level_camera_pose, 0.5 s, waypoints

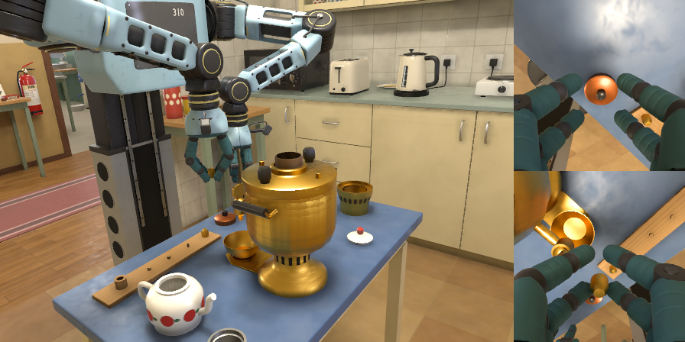R -109 259 761, 0 100 0, -99 0 -13, 6, tips 19 -11 131, 19 11 131, -19 14 129, -19 -14 130. L -64 344 984, 0 100 0, 18 0 -98, 28, tips 19 22 131, 19 -22 131, -19 -22 131, -19 22 131. Base. Camera 476, -2 33 95, 100 6 0
R473565440500600500401500487006t500500500i500500500m500500500r500500500 L484586496500600500518500402028t500500500i500500500m500500500r500500500 B500500500

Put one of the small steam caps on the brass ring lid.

R502544423500600500410500456006m500482492r500518492 L484586496500600500518500402027
